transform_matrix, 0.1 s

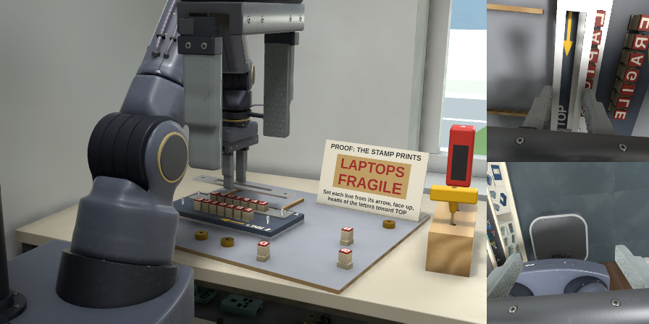R 364 -98 338, 0 0 -100, 0 -100 0, 110. L -5 643 74, 0 1 -100, -15 -99 -1, 35. Base. Camera 553 -505 427, -41 88 -24, 90 43 1
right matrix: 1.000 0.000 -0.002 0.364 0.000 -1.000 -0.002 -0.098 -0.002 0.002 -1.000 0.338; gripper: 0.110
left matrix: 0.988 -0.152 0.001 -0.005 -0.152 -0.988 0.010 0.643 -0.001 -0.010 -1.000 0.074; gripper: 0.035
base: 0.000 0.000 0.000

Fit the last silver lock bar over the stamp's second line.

right matrix: 1.000 0.000 -0.001 0.364 0.000 -1.000 0.000 -0.098 -0.001 0.000 -1.000 0.338
left matrix: 0.988 -0.152 0.001 -0.009 -0.152 -0.988 0.003 0.589 0.001 -0.003 -1.000 0.073; gripper: 0.026
